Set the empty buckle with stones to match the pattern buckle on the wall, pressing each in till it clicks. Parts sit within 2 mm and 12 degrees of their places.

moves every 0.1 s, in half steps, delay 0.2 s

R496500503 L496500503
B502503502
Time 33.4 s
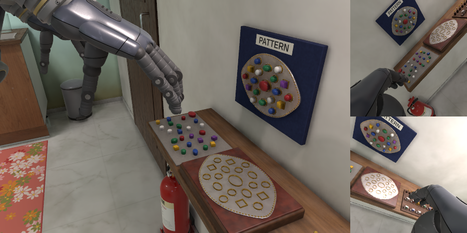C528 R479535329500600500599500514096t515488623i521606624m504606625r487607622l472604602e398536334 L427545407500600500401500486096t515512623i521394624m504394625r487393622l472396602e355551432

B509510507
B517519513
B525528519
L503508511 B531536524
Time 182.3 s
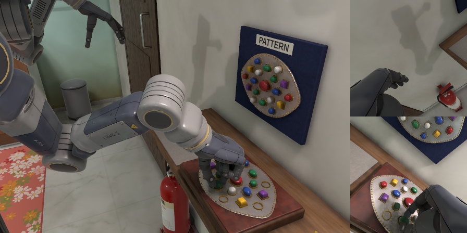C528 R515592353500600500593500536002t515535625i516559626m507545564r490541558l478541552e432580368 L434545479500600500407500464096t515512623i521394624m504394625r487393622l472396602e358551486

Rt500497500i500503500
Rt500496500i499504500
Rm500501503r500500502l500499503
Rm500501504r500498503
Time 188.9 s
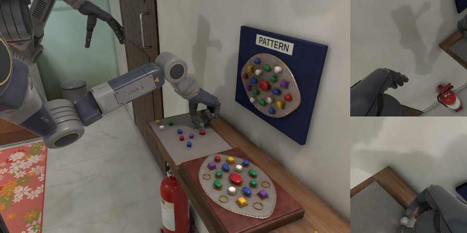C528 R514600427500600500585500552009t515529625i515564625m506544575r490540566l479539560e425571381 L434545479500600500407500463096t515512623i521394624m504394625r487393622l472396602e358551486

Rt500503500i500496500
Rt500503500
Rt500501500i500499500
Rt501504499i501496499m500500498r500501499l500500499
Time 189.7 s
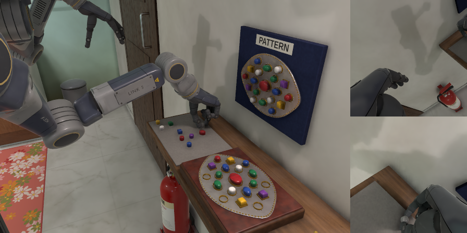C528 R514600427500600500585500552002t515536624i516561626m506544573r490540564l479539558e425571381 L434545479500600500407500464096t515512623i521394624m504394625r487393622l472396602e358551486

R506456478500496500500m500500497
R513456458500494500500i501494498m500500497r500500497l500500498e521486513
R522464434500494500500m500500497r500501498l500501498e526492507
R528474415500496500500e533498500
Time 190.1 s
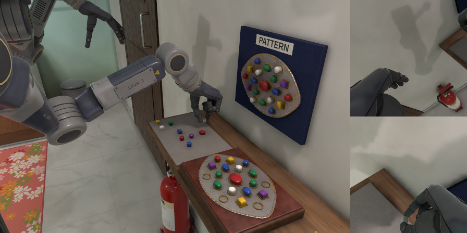C528 R515592424500600500584500554002t515535624i516560625m506544569r490540561l479540555e426569382 L434545479500600500407500464096t515512623i521394624m504394625r487393622l472396602e358551486

R533482406500496500500m500500497r500501499e539500495
R533488403500494500500e546500493
R533492403500494500500r500501499l500501499
R533494403499496501500
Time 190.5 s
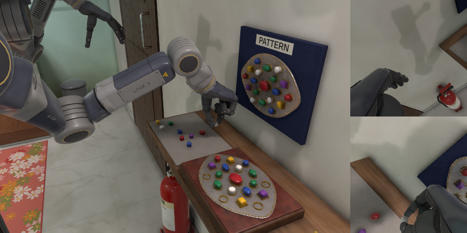C528 R522587405501600500582499557002t515535624i516560625m507544566r490541559l479541553e431569382 L434545479500600500407500464096t515512623i521394624m504394625r487393622l472396602e358551486

R533496403499496501500
R533498403500494500500r499501499e562494485
R531500402500494500500e563490484
R530502406500496500500e564490477
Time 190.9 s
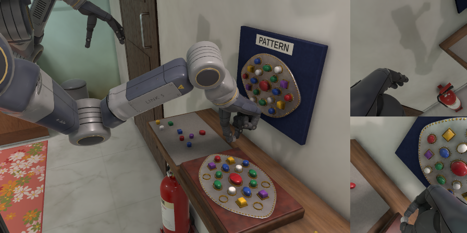C528 R529586386500600500580500560002t515535624i516560625m507544565r490541558l478542552e442569379 L434545479500600500407500464096t515512623i521394624m504394625r487393622l472396602e358551486

R529504411499496499500e562492472
R525506424499496499500e557492473
R521508438500494500500e548492473
R513512455
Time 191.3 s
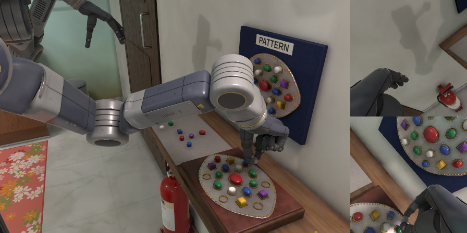C528 R537586362500600500577500563002t515535624i516560625m507544565r490542557l478542552e455568374 L434545479500600500407500463096t515512623i521394624m504394625r487393622l472396602e358551486

R507516471500498500500
R501514487499498499500
hold
hold
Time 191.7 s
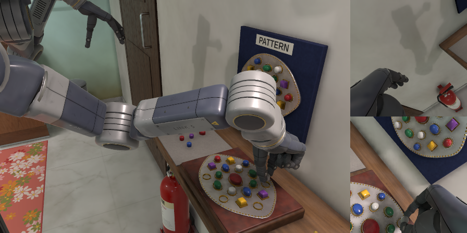C528 R540590353500600500575500566002t515535624i516560625m507544565r490542557l478542552e462567370 L434545479500600500407500463096t515512623i521394624m504394625r487393622l472396602e358551486

R499500501500500500500
hold
R497498500
R497500500t503507498
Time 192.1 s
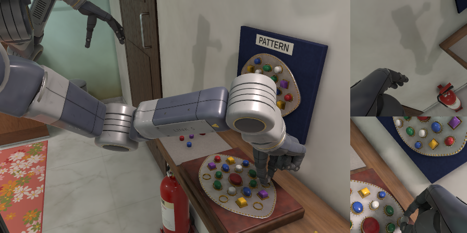C528 R541590353500600500575500566002t515535624i516560625m507544565r490542557l478542552e462568369 L434545479500600500407500463096t515512623i521394624m504394625r487393622l472396602e358551486

R496506499
R496510499
R497510500
R496508502t500504499i500497499
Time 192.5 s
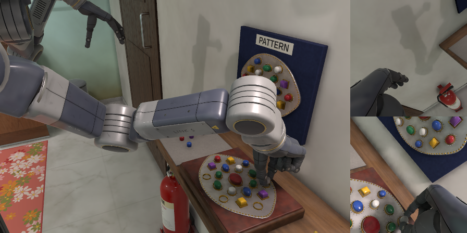C528 R540591353500600500575500566002t516535624i516560625m507544565r490542557l478542552e462568369 L434545479500600500407500463096t515512623i521394624m504394625r487393622l472396602e358551486

Rt499500500i500499500
Rt500498500i500501500
Rt500497500i500503500
Rt500497500
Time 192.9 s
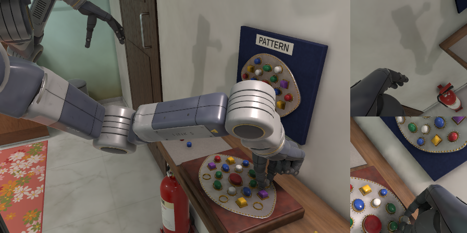C528 R540592353500600500575500566003t516535624i515561626m507544565r490542557l478542552e461569369 L434545479500600500407500463096t515512623i521394624m504394625r487393622l472396602e358551486

hold
Rt500498500m500500502r500500502l500498502
Rm500500504l500499503
Rt499499500r500499506l501497504
Rr500500504l501498503
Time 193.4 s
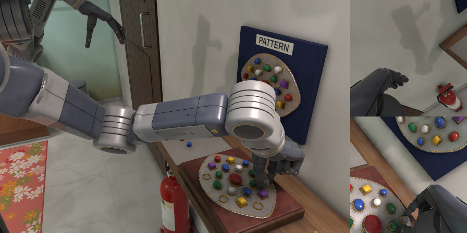C528 R540592353500600500575500566007t516531624i516563625m507544565r490542558l478541553e461569369 L434545479500600500407500463096t515512623i521394624m504394625r487393622l472396602e358551486

Rm500500502r500500503l501499503
Rm500500502r500500502
Rr500500502l500500502
R499492501m500500502
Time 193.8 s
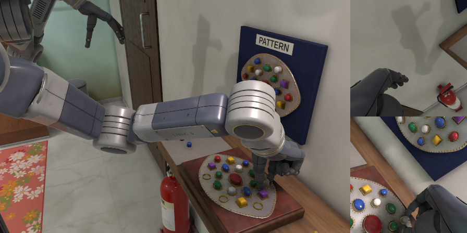C528 R540592353500600500575500566008t515530624i516564626m507544569r490541563l479538557e461569369 L434545479500600500407500463096t515512623i521394624m504394625r487393622l472396602e358551486

R499482501m499500502r500499501
R493476496497500503500r500499501l500501501
R485478489493500507500m500500502
R482486490492500509500m500500502
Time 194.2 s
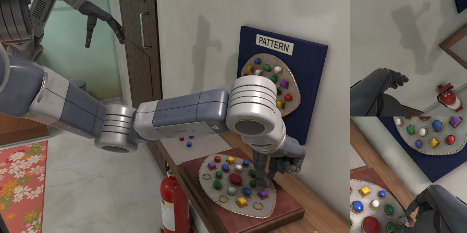C528 R540590353500600499575500566008t515530624i516564626m506544572r490541565l478538559e462568369 L434545479500600500407500463096t515512623i521394624m504394625r487393622l472396602e358551486

R485496492493500507500
R493502496496500504500m500500501
R496506499m500500501
R497510500
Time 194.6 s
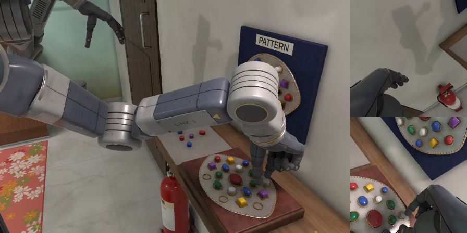C528 R538588350495600495575507566008t515530624i516564626m506544573r490540566l478539560e464567368 L434545479500600500407500463096t515512623i521394624m504394625r487393622l472396602e358551486

R497514500
R497520500
R497528500i499502500
R496532499e496506499
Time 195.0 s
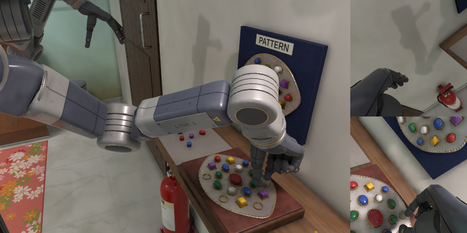C528 R538589350495600495575507566007t515530624i516562625m506544574r490540566l478539560e463568368 L433545479500600500407500463096t515512623i521394624m504394625r487393622l472396602e358551486

R494536497i499505502e496506499
R493536496i499507503
Ri498509504
Ri498511504
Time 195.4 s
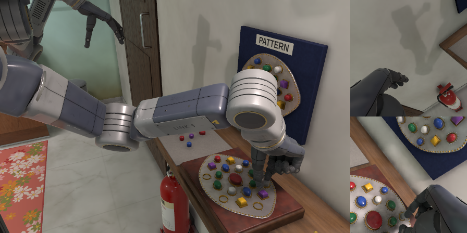C528 R539590351497600496575505566005t515530624i516558623m506544574r490540566l478539560e463568368 L433545479500600500407500463096t515512623i521394624m504394625r487393622l472396602e358551486

Ri498512504
Ri497514504
R491524495i497515504
R488502495i497516504
R486488504i497516503
R481484521i498513502
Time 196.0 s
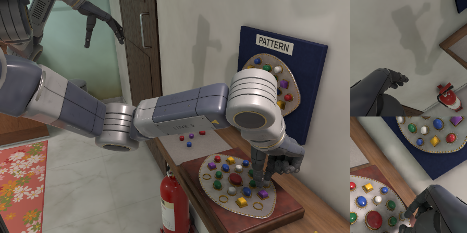C528 R538590351497600496575505566006t515530624i516558624m506544574r490540566l478539560e463568368 L433545479500600500407500463096t515512623i521394624m504394625r487393622l472396602e358551486

R471480541500496500500i500498499
R459486555501494499500i501491498
R451492566501494499500i501490498e450508525
R445496577501494499500i501494499e441510527
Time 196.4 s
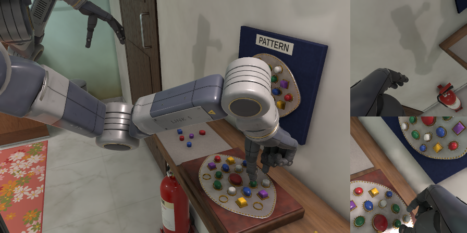C528 R535587355494600495574508567013t515530624i514574627m506544574r490540566l478539560e461568370 L434545479500600500407500464096t515512623i521394624m504394625r487393622l472396602e358551486

R442498583501496499500e436514521
R442500583501496499500e436514512
R442502583501494499500e437512508
R442504583504494498500e439512505
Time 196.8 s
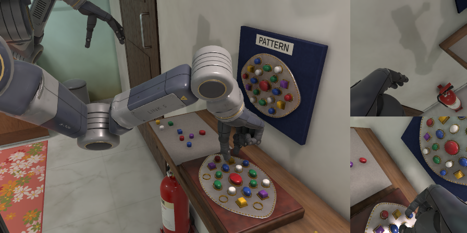C528 R523585371496600496571506570009t515530624i515564626m506544574r490540566l478539560e447571376 L434545479500600500407500464096t515512623i521394624m504394625r487393622l472396602e358551486

R442504583504494498500e441512500
R441506584501494499500e445510496
R444510581501494499500e449510492
R448514577503494497500e456510490
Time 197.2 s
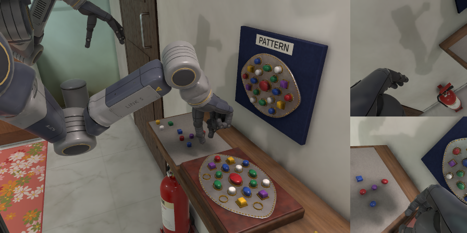C528 R511586389498600497568504573009t515530624i515564626m506544574r490540566l478539560e432574376 L434545479500600500407500464096t515512623i521394624m504394625r487393622l472396602e358551486

R454520563503494497500e464510486
R464528549503494500500
R478530531503494500500
R488528513
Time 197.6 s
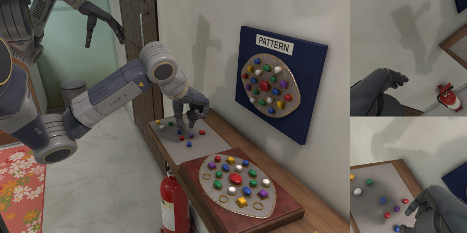C528 R500589406500600498565502576009t515530624i515564626m506544574r490540566l478539560e421577373 L434545479500600500407500464096t515512623i521394624m504394625r487393622l472396602e358551486

R495520503501498499500
hold
hold
hold
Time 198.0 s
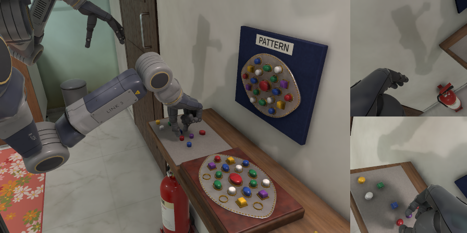C528 R498595410500600500563500578009t515530624i515564626m506544574r490540566l478539560e418580369 L434545479500600500407500464096t515512623i521394624m504394625r487393622l472396602e358551486

R497512500
R497524500
R497522500
R497514500
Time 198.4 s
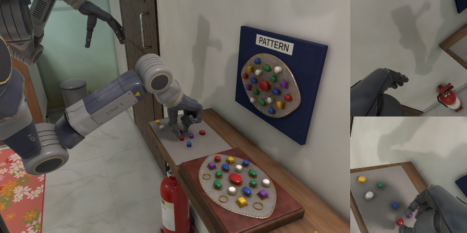C528 R498596410500600500563500578009t515530624i515564626m506544574r490540566l478539560e418580368 L434545479500600500407500463096t515512623i521394624m504394625r487393622l472396602e358551486

R496508502
hold
hold
Rt500503500i500496500
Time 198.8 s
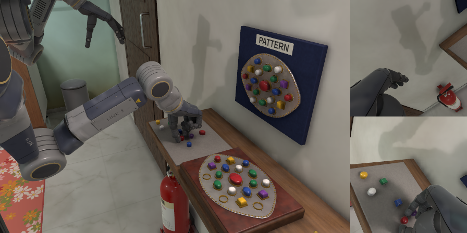C528 R498600410500600500563500578008t515530624i515564625m506544574r490540566l478539560e417581366 L434545479500600500407500464096t515512623i521394624m504394625r487393622l472396602e358551486

Rt500504500i500495500
Rt500504500i501494500
Rt500504500i501494500
Rt500502500i500497500
Rt501504499i501495498m500500499l501500499
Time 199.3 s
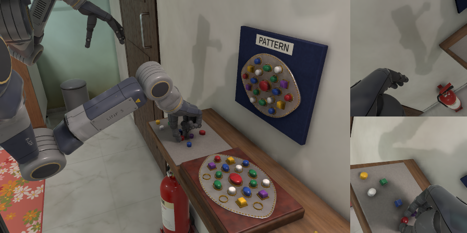C528 R497599410500600500562500578004t515533624i516560626m506544574r490540566l478539560e417581366 L434545479500600500407500463096t515512623i521394624m504394625r487393622l472396602e358551486

R497500500t501507498i502492497m500500497r500500497l501500497
R499490499500502500500
R500474497500504500500t500509498i501491498m500500497r500500497
R505460486500508500500m500500497r500500497l500500498e509482526
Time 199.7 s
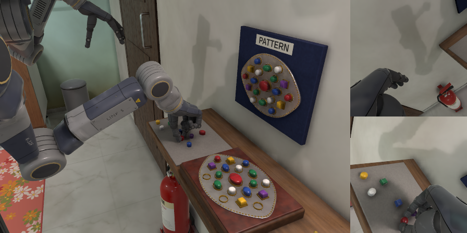C528 R497599410500600500562500578002t515534625i516558626m506544573r490540565l479539559e417581366 L434545479500600500407500463096t515512623i521394624m504394625r487393622l472396602e358551486

R513456471500514500500m500500497l500500498e512480529
R523460448500516500500m500500497r500500497l501501498e524486524
R534470426499514499500t501508497m500500497r500501497l501501498e535492518
R540478413499514499500e543492515
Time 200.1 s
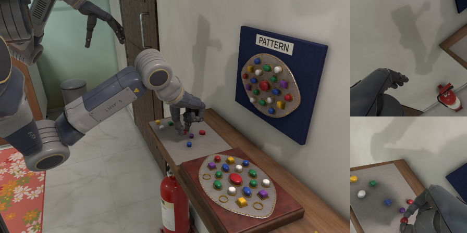C528 R499592406500600500568500574002t515534625i516558626m506544569r490540561l479540556e418579370 L434545479500600500407500463096t515512623i521394624m504394625r487393622l472396602e358551486

R543486410500516500500i501492497m500500497l500501498e549492511
R543490407500516500500e553492507
R543492407500514500500r500501499e557490505
R543496407500514500500e561490504
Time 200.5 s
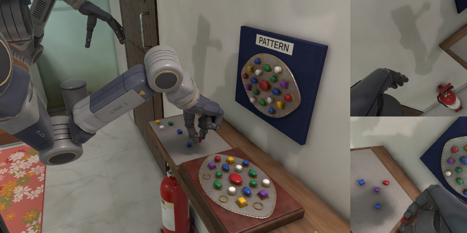C528 R510587385500600500577500564002t515534624i516558626m506544566r490541558l479541553e426577373 L434545479500600500407500464096t515512623i521394624m504394625r487393622l472396602e358551486

R543498407500516500500e565490499
R544500408499516499500e566488495
R543502410499516499500e567486491
R540504413499516499500e564486485
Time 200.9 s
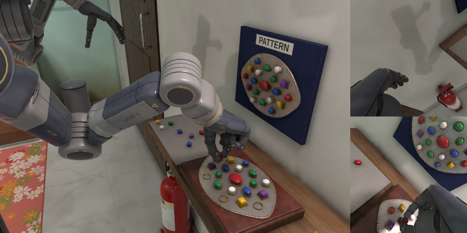C528 R520586364500600501584500555002t515534624i516558626m506544565r490542558l479541552e439575373 L434545479500600500407500463096t515512623i521394624m504394625r487393622l472396602e358551486

R537504420499514499500
R530506433499514499500
R524510446500516500500
R515514465500514500500
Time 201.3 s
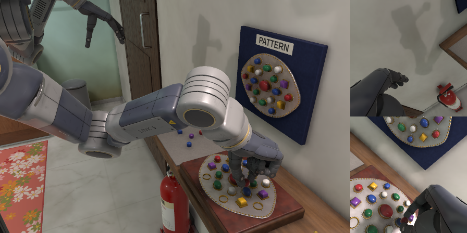C528 R528587347500600500589500546002t515534624i516558626m506544565r490542558l479541552e452573371 L434545479500600500407500463096t515512623i521394624m504394625r487393622l472396602e358551486

R506516481499510499500
R500510494
hold
hold
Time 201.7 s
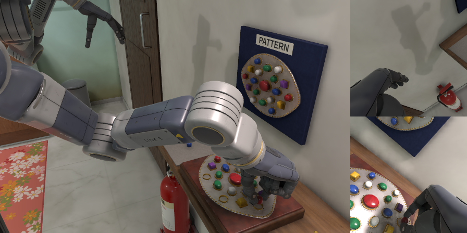C528 R532590338500600500593500537002t515534624i516558626m506544565r490542558l479541552e456573368 L434545479500600500407500463096t515512623i521394624m504394625r487393622l472396602e358551486

R496504502
R497510503t502508498
R497510503
R497508500t502506498i501494498
R497504500t500502500i500498500
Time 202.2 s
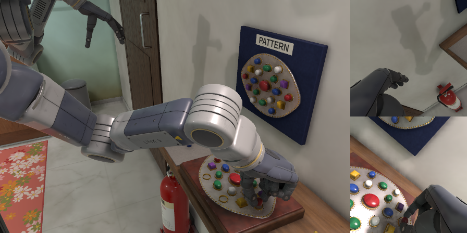C528 R533591339500600500593500537002t515534624i516558626m506544565r490542558l479541552e455574368 L434545479500600500407500463096t515512623i521394624m504394625r487393622l472396602e358551486

Rt499499500i500501500
Rt499498500i500502500
Rt500497500i500503500
Rt500496500i500504500
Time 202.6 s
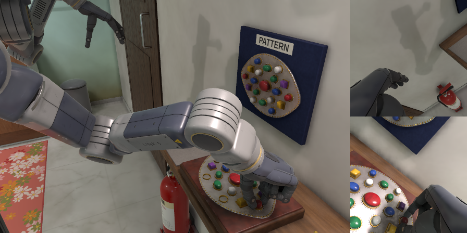C528 R532592339500600500593500537003t515533625i516559626m506544565r490542558l479541552e454574367 L434545479500600500407500463096t515512623i521394624m504394625r487393622l472396602e358551486

Rt500497500i499505500m500500501r500500501l500500501
Rt500499500i499503500m500498503r500500502l500498503
Rt500501500m500498504r500497504
Rm500500507r500497504l500499502
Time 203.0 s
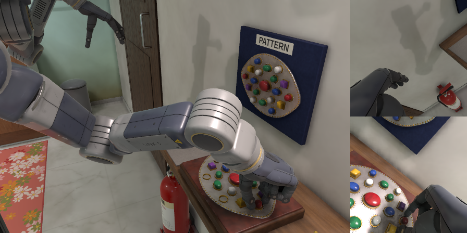C528 R533592339500600500593500537008t515529625i516562626m506544565r490542558l479541552e454574367 L434545479500600500407500463096t515512623i521394624m504394625r487393622l472396602e358551486

Rr500498503l500500502
Rr500500502
Rm500500502r500500502l500500502
Rm500500502
